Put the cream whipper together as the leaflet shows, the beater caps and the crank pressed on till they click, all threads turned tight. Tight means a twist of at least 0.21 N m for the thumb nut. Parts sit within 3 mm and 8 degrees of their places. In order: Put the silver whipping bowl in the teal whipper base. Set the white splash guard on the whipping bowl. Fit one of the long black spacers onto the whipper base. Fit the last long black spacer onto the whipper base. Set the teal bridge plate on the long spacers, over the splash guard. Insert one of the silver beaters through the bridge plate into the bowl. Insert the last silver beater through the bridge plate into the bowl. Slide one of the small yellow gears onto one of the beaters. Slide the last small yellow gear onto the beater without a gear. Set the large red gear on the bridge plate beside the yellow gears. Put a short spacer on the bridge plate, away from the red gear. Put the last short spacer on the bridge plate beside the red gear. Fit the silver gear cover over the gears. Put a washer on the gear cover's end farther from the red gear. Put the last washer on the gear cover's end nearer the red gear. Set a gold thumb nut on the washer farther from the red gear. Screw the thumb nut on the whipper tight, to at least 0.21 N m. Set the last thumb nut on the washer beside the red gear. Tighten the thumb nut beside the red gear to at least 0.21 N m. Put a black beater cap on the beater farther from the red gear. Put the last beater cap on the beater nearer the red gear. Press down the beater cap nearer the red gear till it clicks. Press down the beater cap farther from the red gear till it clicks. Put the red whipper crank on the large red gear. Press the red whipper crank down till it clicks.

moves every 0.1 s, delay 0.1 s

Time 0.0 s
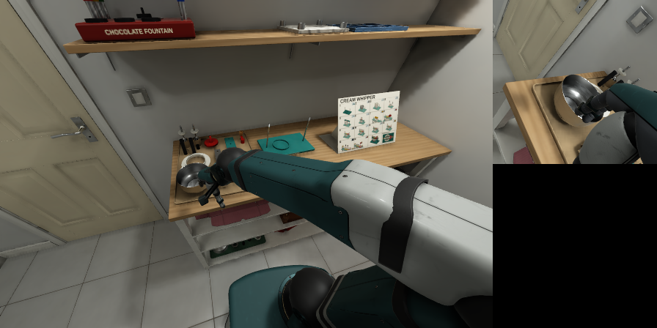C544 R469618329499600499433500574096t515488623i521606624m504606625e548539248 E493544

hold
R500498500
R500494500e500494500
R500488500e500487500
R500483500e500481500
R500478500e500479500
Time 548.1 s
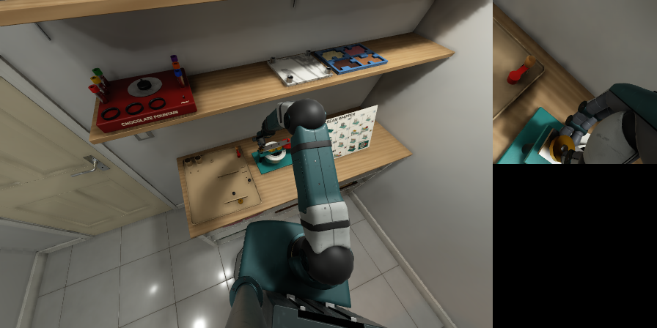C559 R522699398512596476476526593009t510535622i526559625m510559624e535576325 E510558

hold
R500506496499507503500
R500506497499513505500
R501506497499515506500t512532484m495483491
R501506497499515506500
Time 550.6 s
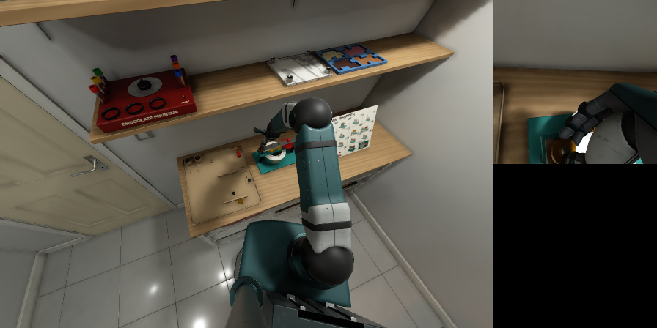C559 R523699398471593479533530589008t504536621i525557625m509559624e538575325 E510558

hold
hold
R501500500500500500500
hold
hold
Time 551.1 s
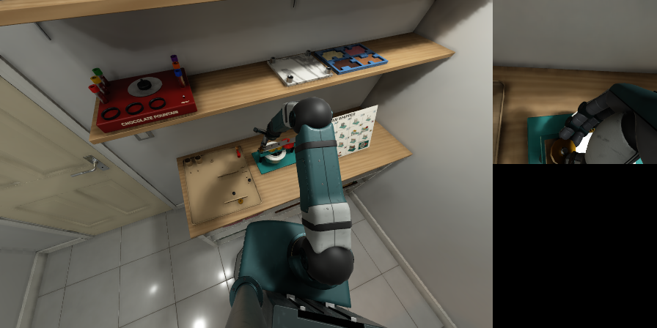C559 R523699398471593478532531590008t504535621i525557624m509559624e538575324 E510558

hold
Rt514530487
Rt513527489i496488494m497486493
Rt512511497i498499498m498496497
Rt509492502i499511500m499509500
Rt508486503i500515501m500513501
Rt510484503i500514501m500514502
R498501500t508487502i500508501m498507501
R498500500t504496501i499502501m499503501
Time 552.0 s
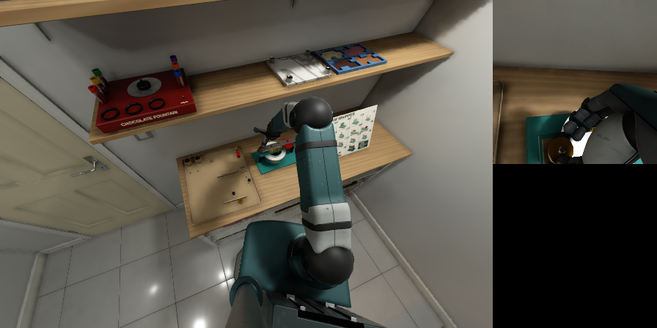C559 R523699398471593479532531590032t513524624i524571625m508570625e538575324 E510558

Rt500501500i500499500m499503501
hold
Rm499503501
Rt499501500
R501501500
Rm500504501
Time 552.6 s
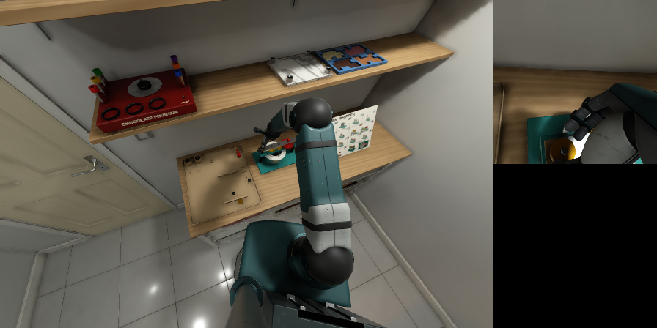C559 R523699398471593479532530590036t516521624i524572625m506571625e538575324 E510558

R499503499501497499500
R496506497502491497500
R495506497502486495500m500505502
R495505497502483494500
R495504498502483493500m501506503
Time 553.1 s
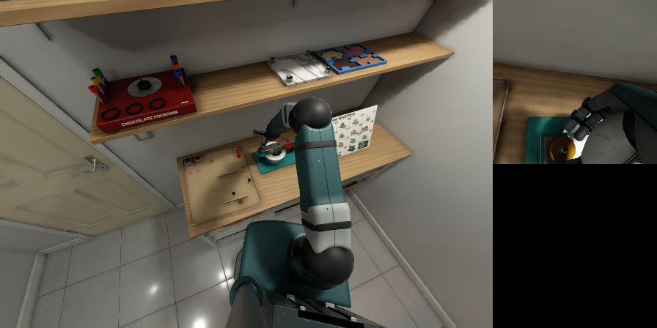C559 R523699398477595479523527594035t515521625i524572625m506571624e537575325 E510558

R495503499502483493500
R495502499502483493500m501507503
R495501499502484493500m501508503
R495501499502484493500m501508503
R496501500502483493500
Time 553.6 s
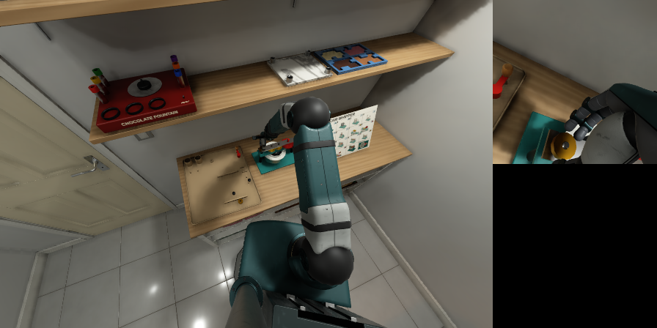C559 R522699397496598479496521598036t515521625i524572625m506571625e536575324 E510558

R496501500502483493500m501502501
R497499499503484493500m500496499
R497498498503484493500m499495498
R497499498503484493500
R498499499503484493500
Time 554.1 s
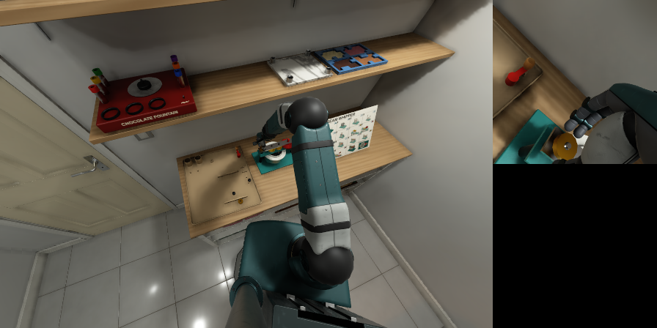C559 R522699397515598485469519593037t515521625i524572625m507574626e535574324 E510558

R499499499503484493500
R499499499502488494500
hold
hold
hold
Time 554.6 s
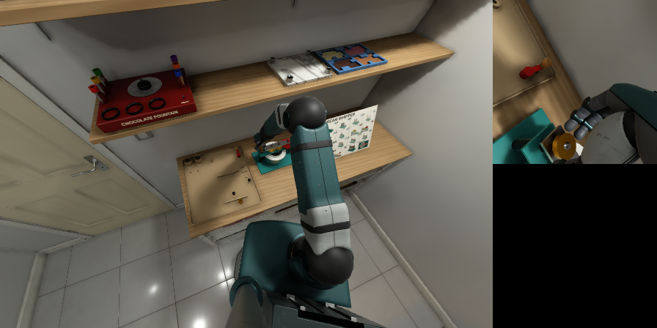C559 R521699397528596494451519585037t515521625i524572625m506573625e533574323 E510558

hold
hold
R499501500500500500500
hold
R500500500
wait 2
R500501499
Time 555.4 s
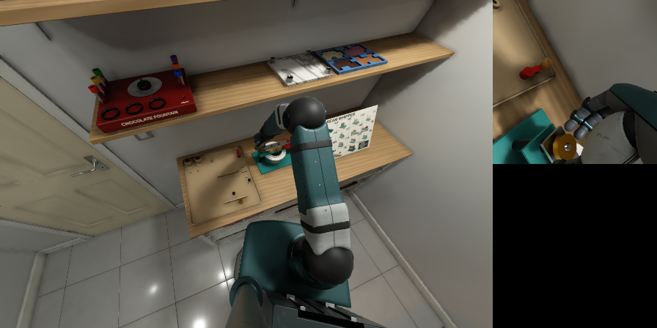C559 R521699397527596494451519585037t515521625i524572625m506573625e533574323 E510558

R501502499
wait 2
R500500500
hold
Rt500505500i500495500m500495500
hold
Rt500505500i500498500m500495500
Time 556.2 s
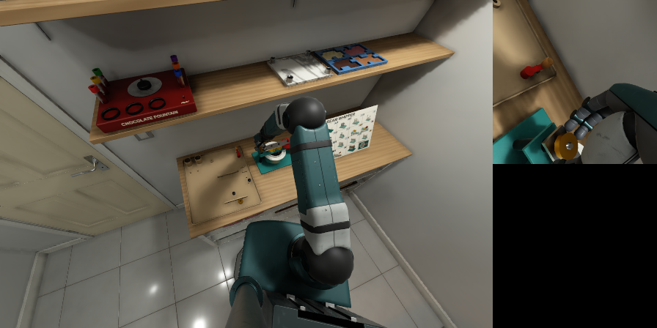C559 R521700397528596494451519585035t515522625i524571625m506572625e533574323 E510558

Rt500505500i499502500m500495500
Rt500500499m500495500
Rt500499500m500495500
Rt500505499i500498500m500498499
Rt501513498i500494499m500496498
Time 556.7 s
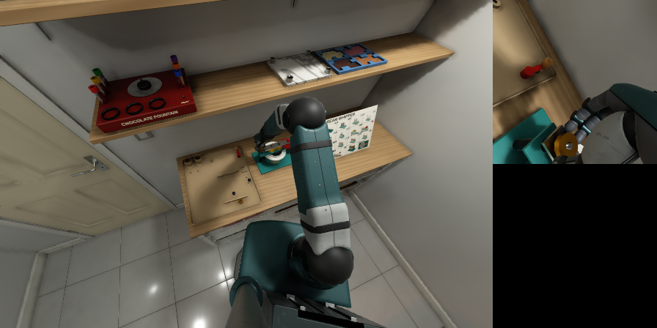C559 R521700397527596494451519585028t515525624i523571625m506565626e533574323 E510558

Rt501513497
Rt501512497m500495498
Rt501513496i500495499m500494497
Rt501514496m500493497
Rt501516495i499494498
Rt501518495i499493498m500492497
hold
Rt501522493i499490498m499490496
R500501501497500499500t503534486i498484496m499484493
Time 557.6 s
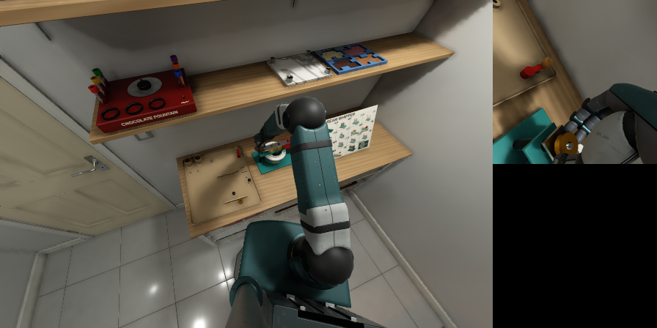C559 R521700397527596494451519585024t516528624i523569625m507565625e533574323 E510558

R500502501494500499500t504539482i498482494m499482491
R500504502492500499500t504540482i498481494m499482492
R500505501493499498500
R500505500495499499500t504540481
hold
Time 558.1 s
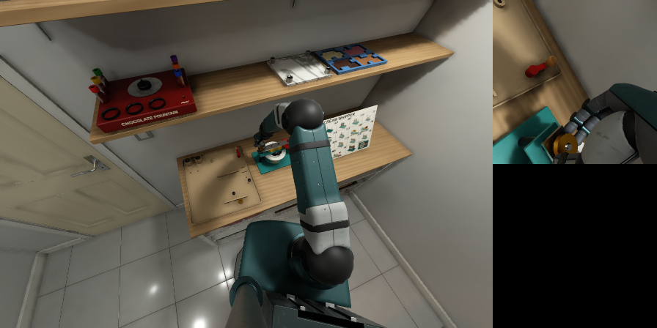C559 R521700397529595486451527583023t516528625i523568625m506563624e533576325 E510558

R501505499
Rt503536484i499483495m500485493
Rt504528488i499483495m500485493
hold
R501507498499501500500t504530486
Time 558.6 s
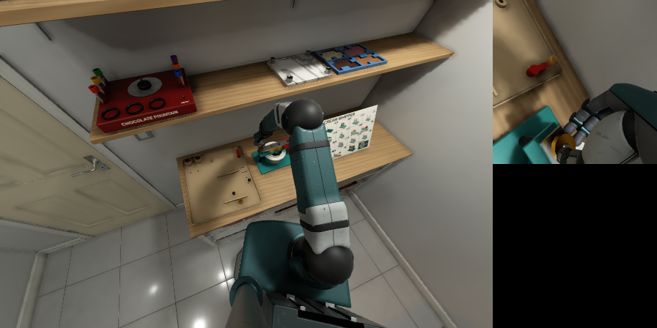C559 R521699398529594485451528583015t515535623i523567625m507562624e533576325 E510558

R501507498499506502500t504531485i498482494m498484492
R501507498499511504500
R502507499499514505500t505533484m498483492
R502507499499515505500t506535483i497484494m499481491
R502507499499515505500
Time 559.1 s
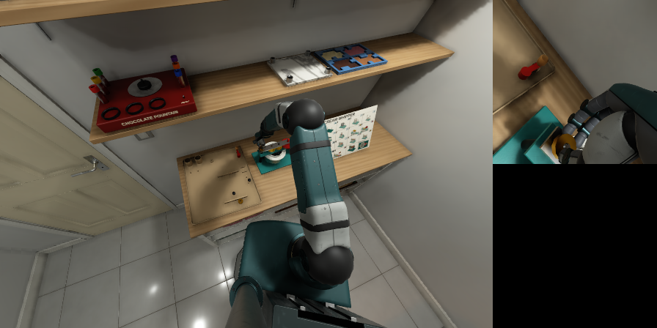C559 R521699398520596479464527589012t513535622i524563624m505560624e534576325 E510558

R502507499499514505500t509535483i497483494
R502507499499509503500
R501507499
hold
hold
R501507499500507503500t512535482i497482493m501483492
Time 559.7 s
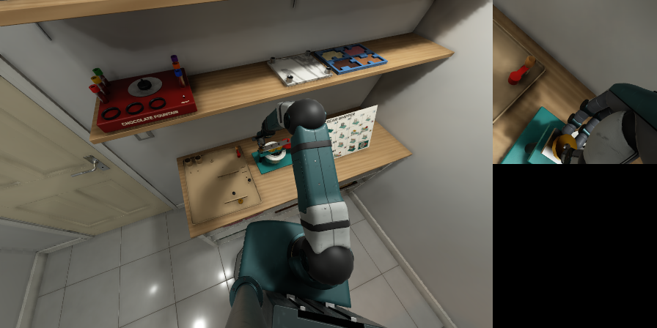C559 R521699398511596475476527593010t510536622i524563625m504560624e535576325 E510558

R502507499500513505500
R502507499500515506500
R502507499499515506500
R501507498499515506500
R501508498499514506500t514535482
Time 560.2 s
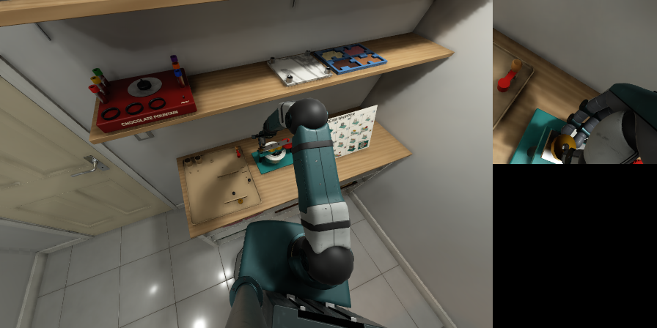C559 R522699398499596474493526596009t509537622i525562624m506560624e536576325 E510558

R500508498500510504500
Rt516535481
hold
Rt511534483i496485494
hold
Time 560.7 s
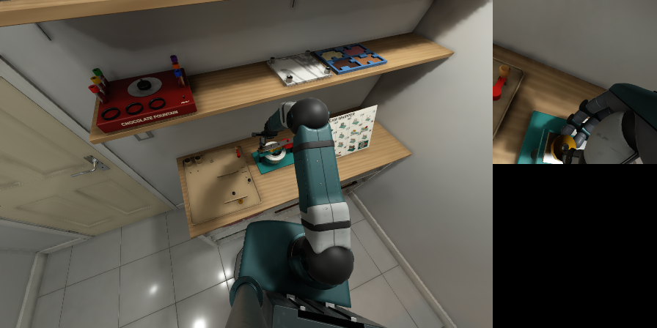C559 R522699398491596474505526596009t509537622i525561624m506560624e536576325 E510558

R499508498499505502500
R500508498499510504500
R501508498500512505500
R501508498500512505500
R500508498499512505500
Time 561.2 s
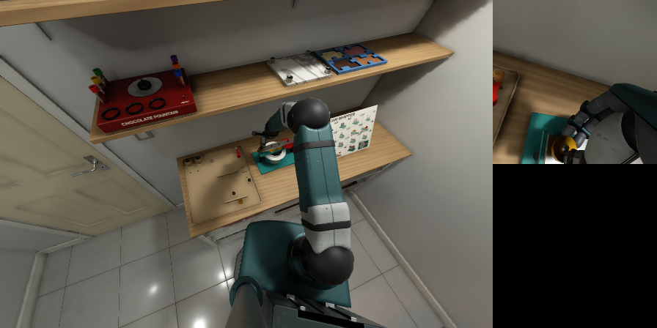C559 R522699398484596475514527595009t507537622i523561624m506560624e537576325 E510558

R500508497499513505500
R501508497499513505500
R500508497499512505500t516534483i498487495
Rt515533483i498487494
R499508497
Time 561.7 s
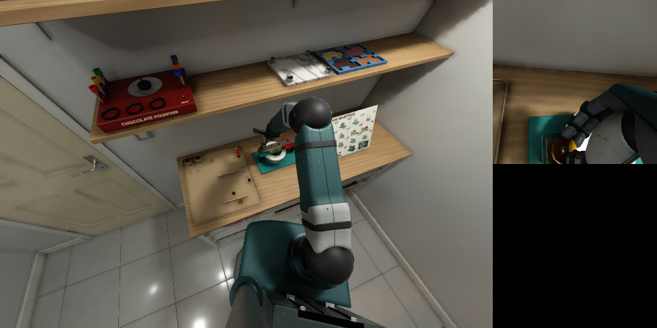C559 R522699398472594479531530590007t504537621i523559624m506560624e538575325 E510558

R499508497500502501500
hold
hold
R500501501500500500500
hold
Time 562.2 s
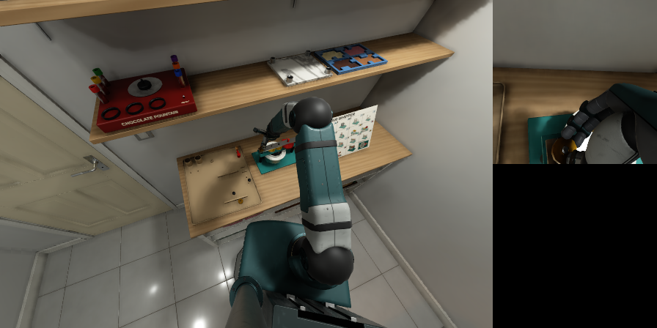C559 R523699398470593479533530590007t503537621i524559623m506560624e538575325 E510558

hold
hold
R501500500500500500500
hold
hold
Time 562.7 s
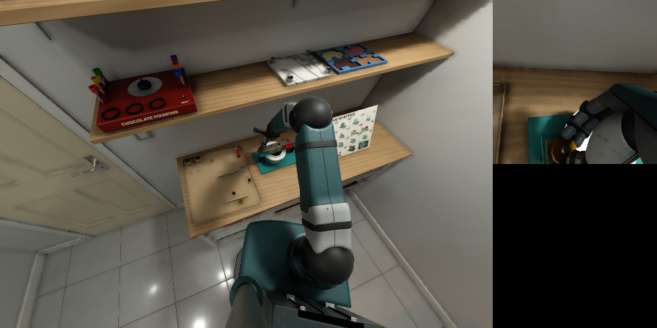C559 R523699398471593479532530590007t504537621i524559623m506560624e538575324 E510558

hold
Rt515533484
Rt514529487i498490496m499486493
Rt512511497i499500500m500497498
Rt509490503i500510502m500509501
Rt508484503i501513502m500512501
R499501501t510482502i500513501m500513501
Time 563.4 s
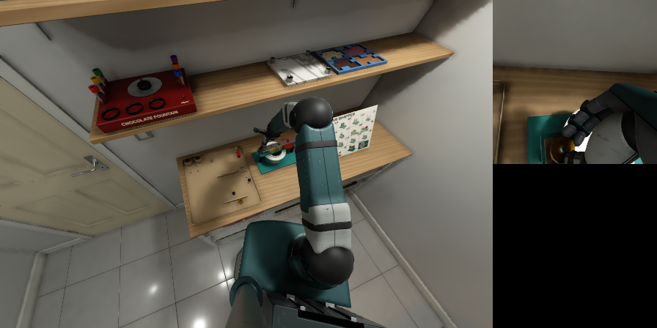C559 R523698398471593479532530590015t508534623i523564625m507564624e538575324 E510558

Rt508485501i500506501m500506501
Rt504495500i500501500
Rt500501500m500502501
hold
R500501500
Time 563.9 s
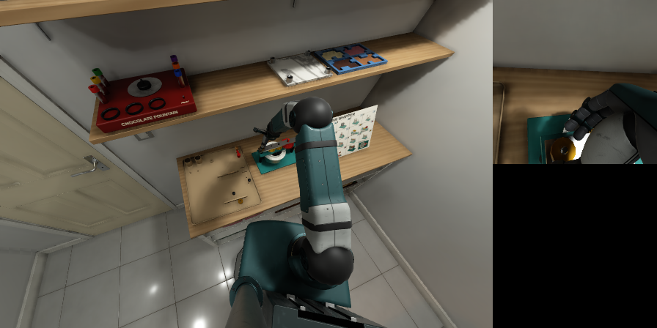C559 R523698398471593479532530590038t516519624i524573625m506571625e538575324 E510558

hold
Rt500501500m500503501
hold
R499503499500497499500
R497506497501491497500
R496507496502485495500
R495506497502483494500m500504502
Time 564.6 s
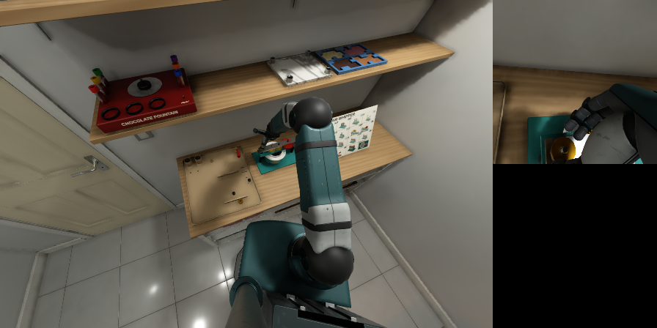C559 R523699398474594479528528592035t515521624i524572625m506571624e538575324 E510558

R495504498502483494500m500505502
R495503498502483493500
R495502499502483493500m500507503
R495502499502484493500
R495501499502484493500m501507503
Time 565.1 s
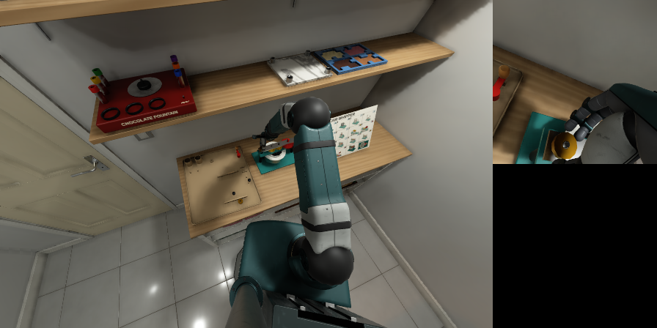C559 R522700397493597478501522598035t515521624i524572625m506570624e536575324 E510558

R496501499502484493500m501507503
R496501500502483493500m501507502
R496500500503483493500m500501500
R497499499503484493500m500496498
R498499498503484493500
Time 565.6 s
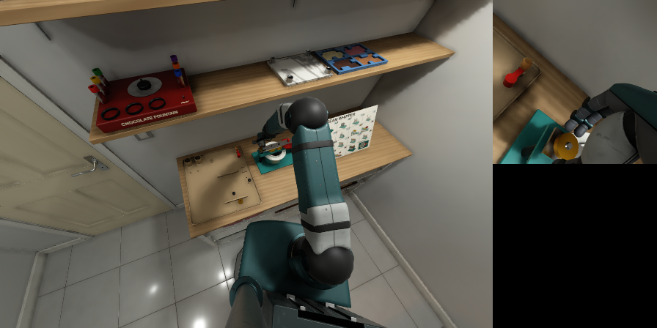C559 R522700397512598483474519595039t515521624i524572625m507577627e535575323 E510558

R498499498503484493500m500497499
R498499499503484493500
R499499499502488495500
hold
R500500500
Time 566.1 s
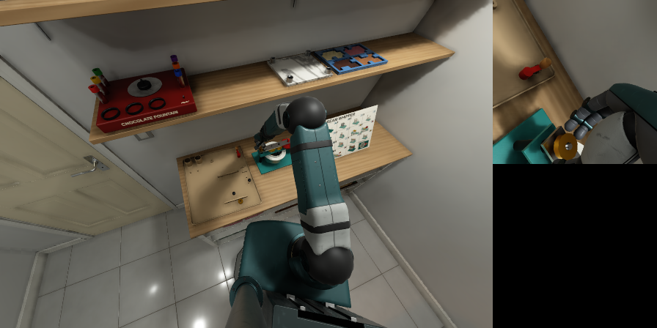C559 R521699397527596494451519585036t515521624i524572625m507573625e533574323 E510558

R500500500500500500500
hold
R500501500
R500502500
R500502501
hold
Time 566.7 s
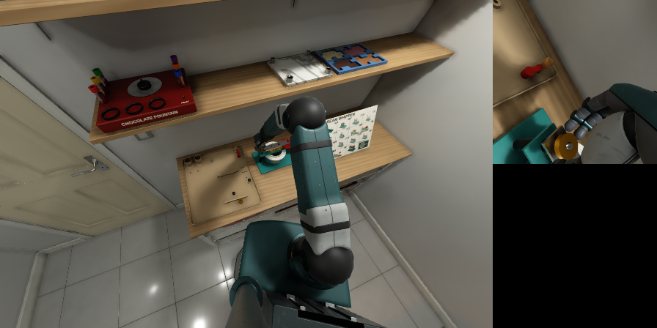C559 R521700397528596494451520585036t515521624i524572625m507573625e533574323 E510558

R500500500
hold
Ri500499500m500499500
Rt500504500i500495500m500495500
hold
Rt500504500i500495500m500495500
Rt500499500i499500500m500495500
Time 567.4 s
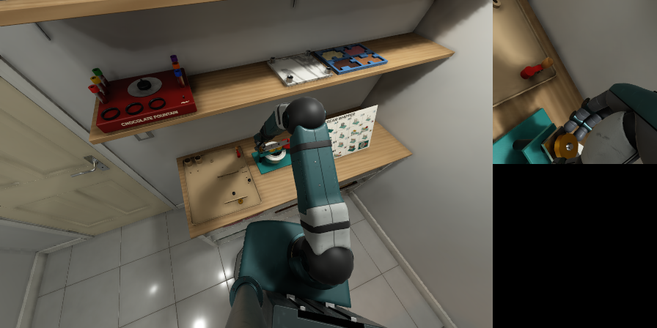C559 R521700397528596494451519585031t516524624i524570626m507569625e533574323 E510558

Ri500501500m500495500
Rm500495500
Rt500501500i500499500m500499500
Rt500506499i500496499m500498499
Rt500509499i499495499m500497498
Rt500509498i499494499m500496498
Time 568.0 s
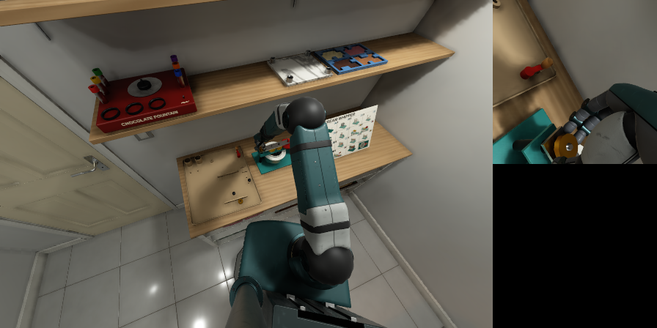C559 R521700397528596494451519585027t515524624i524568625m507564625e533574323 E510558

Rt500509498m500495498
Rt500510498i500495499m499494498
Rt500511498i500494499m499493498
Rt500512497
Rt501514496i500493498m500493497
Rt501515496i499492498m500492497
Rt500516496m500491497
R500501500498499499500t500517496i499491498
R500502500495499499500t500518495m499491496
R500503501493500499500t500519495i499490498m499490496
R500504500492500499500t500521494i499490497
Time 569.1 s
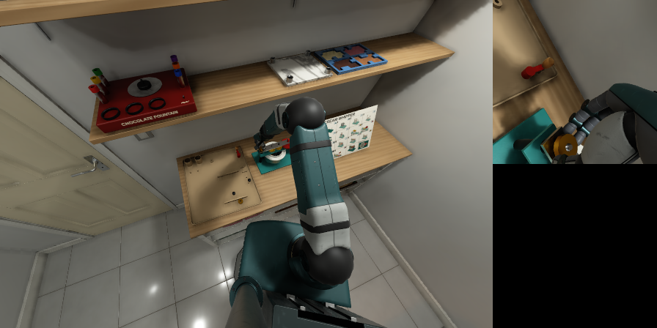C559 R521700397528596492450522584024t516526624i523566625m506562625e533575324 E510558

R501505500494500499500t500522493i499490497
hold
hold
hold
R502505499498505502500
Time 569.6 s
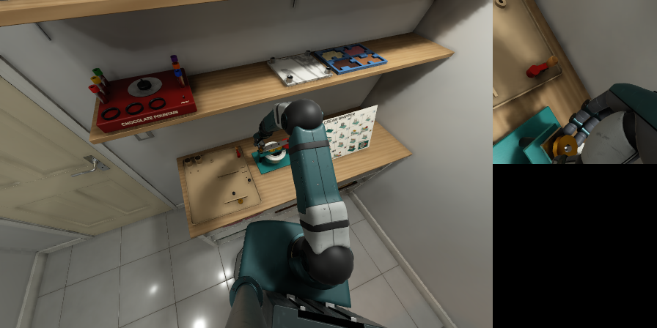C559 R521700398529595485451528583023t516525624i523566625m506561625e533576325 E510558

R503504499498511504500
R503504500498514505500
R503504500498515505500
R504504500498515505500t503524493m500489496
R504504500498514505500t504525492m500488495
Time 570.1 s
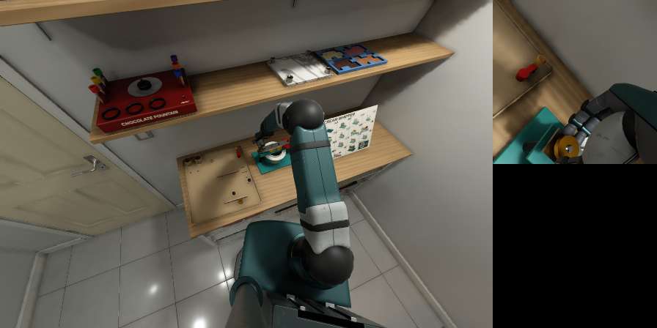C559 R521700397517596478468526591023t512526624i523564625m506563625e534577325 E510558

R503504499499509503500t505526492i499492498
R502504499t506528491m499487495
hold
R501504499499501500500t507529490i499492498m499486495
Rt508530489i499491497m499485494
hold
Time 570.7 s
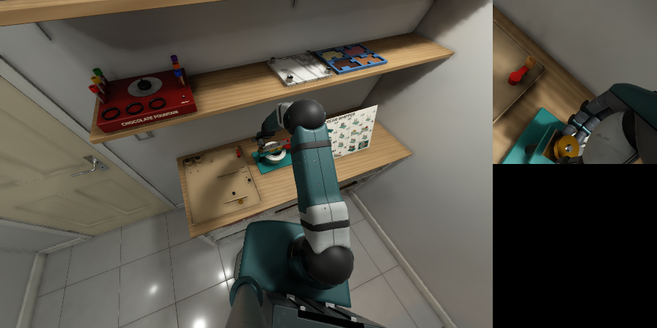C559 R521700398511597476476526594022t512526624i524563625m506563625e535577325 E510558

R501504499499501500500t508532488i498490496
R501504499499506502500
R502504500499512504500t508533487i497487495m500485493
R502504500499515506500
R502504500499515506500t509535486m500484493
